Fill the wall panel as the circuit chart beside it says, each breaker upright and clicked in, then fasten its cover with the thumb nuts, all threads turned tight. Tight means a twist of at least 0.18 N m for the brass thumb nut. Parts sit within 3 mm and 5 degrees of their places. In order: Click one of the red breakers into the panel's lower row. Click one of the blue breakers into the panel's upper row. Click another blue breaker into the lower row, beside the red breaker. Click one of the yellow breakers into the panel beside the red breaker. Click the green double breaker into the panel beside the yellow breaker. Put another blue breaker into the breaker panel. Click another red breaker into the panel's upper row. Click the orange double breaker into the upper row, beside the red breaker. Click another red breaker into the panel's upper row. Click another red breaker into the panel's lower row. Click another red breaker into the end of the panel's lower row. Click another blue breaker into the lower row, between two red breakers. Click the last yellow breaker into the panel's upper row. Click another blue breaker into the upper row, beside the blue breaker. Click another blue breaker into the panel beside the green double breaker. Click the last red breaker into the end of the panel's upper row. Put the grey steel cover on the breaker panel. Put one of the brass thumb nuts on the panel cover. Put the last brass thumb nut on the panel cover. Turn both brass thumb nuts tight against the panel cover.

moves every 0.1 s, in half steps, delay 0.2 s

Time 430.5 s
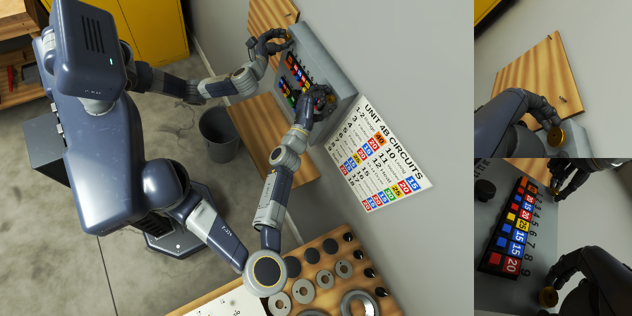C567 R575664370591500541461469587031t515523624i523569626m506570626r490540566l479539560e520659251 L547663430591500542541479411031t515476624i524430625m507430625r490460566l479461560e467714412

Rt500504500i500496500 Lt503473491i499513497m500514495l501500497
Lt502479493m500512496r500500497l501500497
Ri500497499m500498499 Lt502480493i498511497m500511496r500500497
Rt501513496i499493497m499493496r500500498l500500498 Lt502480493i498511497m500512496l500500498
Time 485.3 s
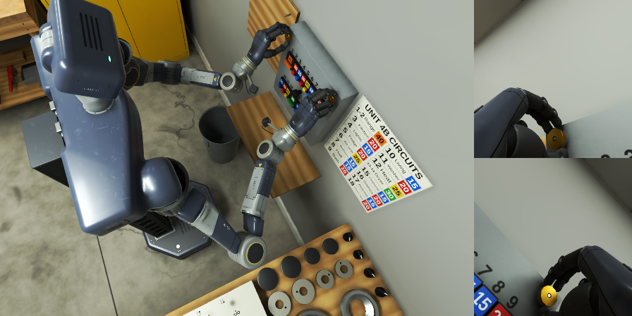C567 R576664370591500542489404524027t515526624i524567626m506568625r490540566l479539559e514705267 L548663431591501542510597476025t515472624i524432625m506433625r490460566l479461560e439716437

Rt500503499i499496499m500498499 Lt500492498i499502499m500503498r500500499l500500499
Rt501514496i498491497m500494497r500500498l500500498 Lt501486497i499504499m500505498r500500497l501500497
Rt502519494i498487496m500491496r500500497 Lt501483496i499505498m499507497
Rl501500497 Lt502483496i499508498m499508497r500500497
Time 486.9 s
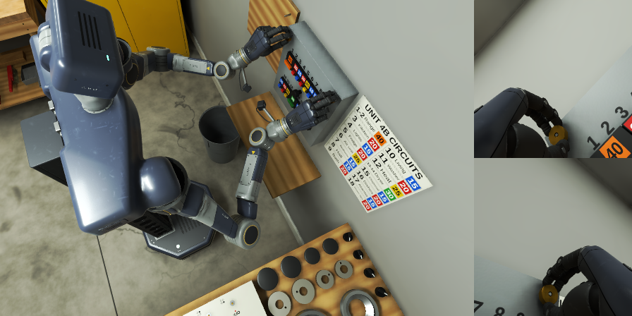C567 R576665370591499542510404475017t511534623i525565626m507567626r490542557l478541552e511715280 L547664432591499542489596525016t522465623i524432626m505435625r490459557l479460552e429709448

Rt511514496i497486496 Le496486512
Rt511513496 Lt490483493m501512495
Rm499484493 L501510491504500505500
Rt511512496
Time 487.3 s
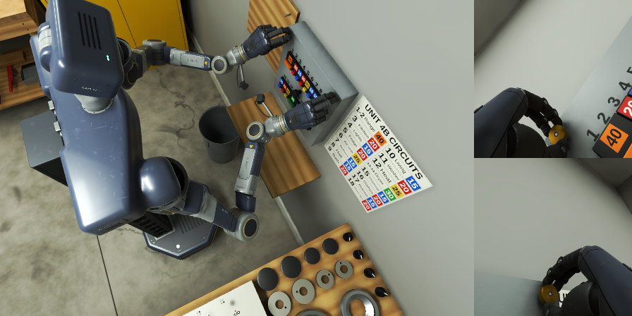C567 R576665370591499541516409462018t511534623i525566626m507567626r490543556l478542551e511717286 L547664432591499542484592537016t522465623i524432626m504436625r490457556l478458551e426705452

Rm499485494 Lt489483493
R498508501t508509498i497488497m499489496 L502508493t492487495i498516495m501510496
R497500499499500503500t503503499i499496499m499496499 L501500491501502502500t497496499i499505499m501503499
R497492499496500501500t500499500i500501500m500501500 L501492491496502499500t501501500i500499500m500499500
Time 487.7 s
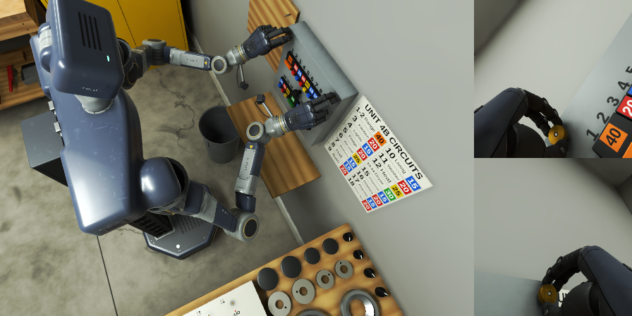C567 R576665370591499541516409462018t512533623i526566626m507567626r490543556l478542551e511717286 L547664432591499542483591537016t520465623i524432626m504435625r490457556l478458551e426705453

R497492499483500495500t500499500i500503500m500502500e508488480 L501492491483502493500t501501500i500497500m500497500
R497494497465498485500t501498500i500505500m500504500 L499494492468500486500t500501499i500495500m500496500
R498494494436498469500t501497500i500505500m500505500 L500494494437500471500t500501499i500494500m500496500
R498494494412500459500t503492500i499506499r500498504l501498502e517438403 L498494494411498457500t498507500i500497500m501496500r500502504l500501504e563554425
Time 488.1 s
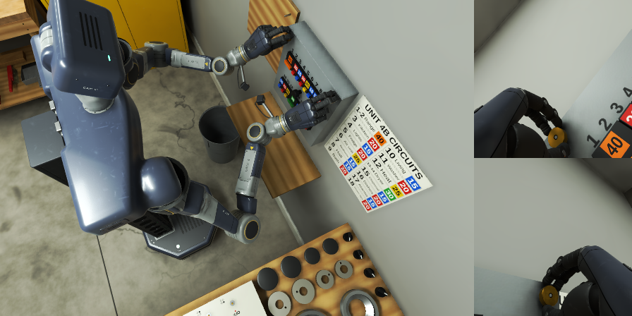C567 R576664371591501541513405472023t511530624i526568626m507568626r490543556l478542551e512716285 L548664431591501541487595528022t520469624i524431626m504433625r490457556l478458551e428706451

R500498494399500454500t504492500i499503499l500499503 L498496494399498453500t496508500i499499500m502497500r500501504l500501503
R500500494404500455500t504492500i498501499m499500499r500498507l501498506 L498500494404498455500t495507501i499501500m502498500r500502507l501502506
R499502496440500472500t502498500r500500504e515428446 L499504498440498472500t497504501l500501503
R496500501478500491500r500500502l500499502 L496502501478498491500t499501501m501499500r500500504
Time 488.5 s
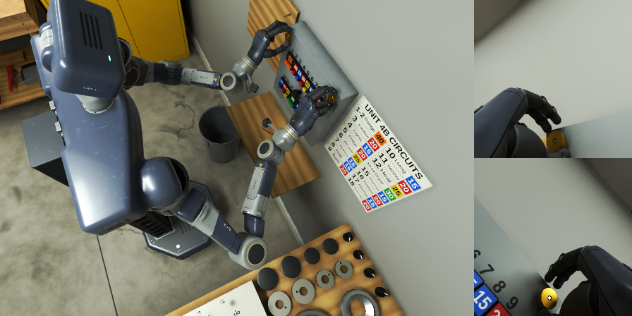C567 R576664370591500541483409537036t514522624i525573625m507573626r490541559l478540553e515704266 L548663431591500541516592463034t517477624i524426626m505429625r490459559l478459554e440717437

Rr500500502l500500502 Lt500499500r500500502l500500502
Rr500500502 Lr500500502
hold
R499498496r500500502l500500502 Lr500500502l501500502
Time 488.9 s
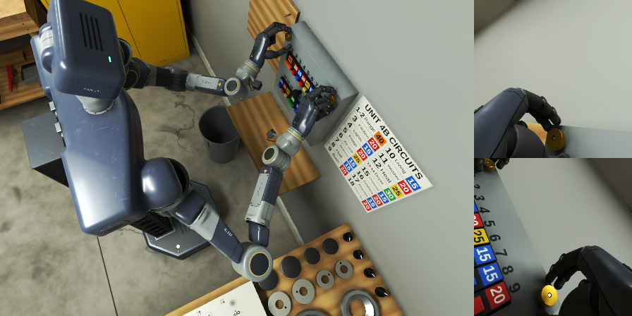C567 R576664370591500541476419553037t516521624i524573625m506572625r490541563l478539557e516694259 L548663431591500542524582448037t515479625i523427626m506428625r490459564l478460557e446718431

Rt499507500i500493500m500492500r500499502 Lt500495500i500506500m500505500
Rt500501500i500500501m500499500
Rt500510499i499496500m500495499r500500499l501500499 Lt500495500i500507500m500505500
Rt500502500i500496500m500495500r500499500l501500500 Lt500496500i500506500m500505500
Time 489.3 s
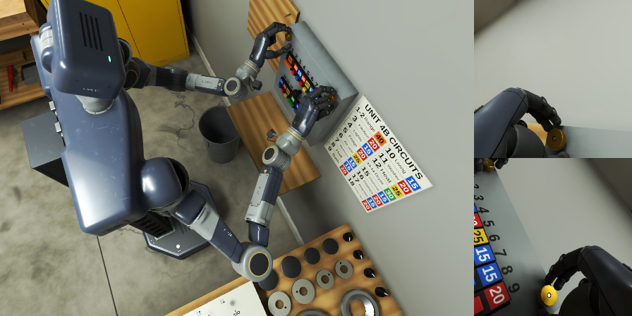C567 R576664369591500541476418553030t515524624i524570625m506569625r490541566l478539560e516694259 L548663430591500542524582448032t515477624i524430626m506430625r490459566l479461559e446718431

Rt500502501m500496501r500500501 Lt500496500m500500499
Rt500501501i501496500m500496501r500500501 L498500501t500496500m500499500
Rt500503501i501500500m500501500 Lt500497499i500503499m500503499r500500499
Rt500501500i500499500m500498499 Lt500490497i499507497m500507498r500500497l500500498
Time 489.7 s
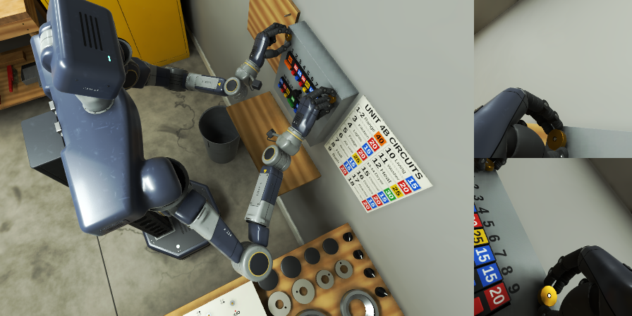C567 R576664370591500541476418553023t515527624i524566625m506565626r490540566l479539560e516694259 L548663431591500542524582448022t516471625i524436626m506432625r490459566l479461559e446718431

Rt501511497i499494498m500493497r500500498l500500498 Lt501489497i499508498m500508498
Rt501518494i498489497m500489496r500500497 Lt501487496i499509497m500508497r500500497l501500497
R497502499t502518494l501500497 L499504496t501485495i498509497m499509497r500500497
R500510494503500501500t502518494i498489497m500489496r500500497 L500510494503500501500t502482494i498510497m499510497r500500497l501500498
R499512492513500506500t502520494i498488497r500500497l501500497 L501512491513502506500t502480493i498512496m499512496r500500497l500500498
R500512494528500514500t503521492i498485495m499486494 L500512494528502514500t502479492i498515495m500514494r500500497l500500498e478496522
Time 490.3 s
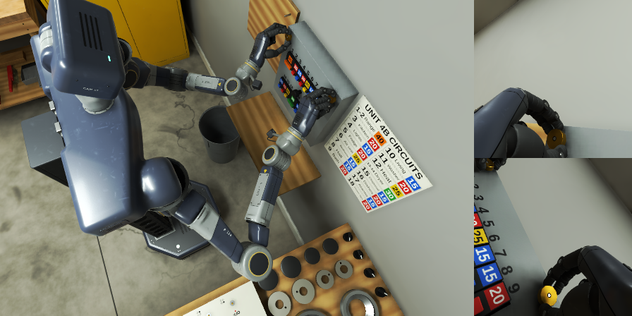C567 R576664370591500541476418553019t515530624i524565625m506563625r490540564l479539558e516694259 L548663431591500542524582448018t516469624i524437625m507434625r490459563l479460557e446718431

R501510497538500518500t504522491i497482494m499482492r500500497l500500498 L501510496538500518500i497517494m500516493l500500498
R501508497541500522500t505520492r500500497l500500498 L501510496541500522500t499480492r500499497l500499498
R501508496541500522500t507519493i497484495l500500498 L500508494541502522500t497481492i497518493m499515494l500499498
R501510496543500521500t510519493i497485495r500501497l500501498 L502510493541502522500i497519493m499514494l500499498
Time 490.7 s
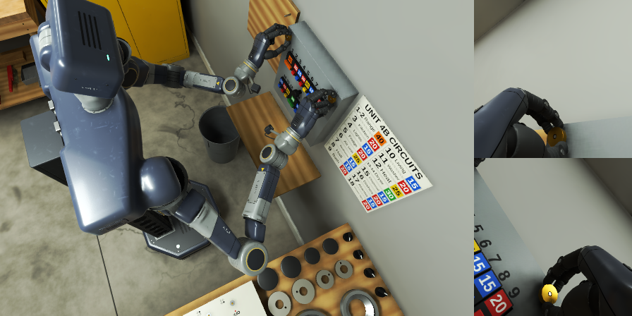C567 R576665370591499542482409537018t512533623i525566626m507566626r490540561l479539555e514701263 L548664431591499542518592464017t519466623i524435626m507433625r490460559l479460554e442717435

R501510496543502521500t512518494i497487496m498483493l500501498 L502510493541502522500t493481493r499499498
R501508496541502522500t513516495i497489497m498483494e494530542 L502510493541502522500
R504508492531502517500t508514495r499501499l500501499e496520531 L502510493531502517500t489483493i498522493m501512495l500499499
Rt507515495i498489496m498478491 L501510491516502509500
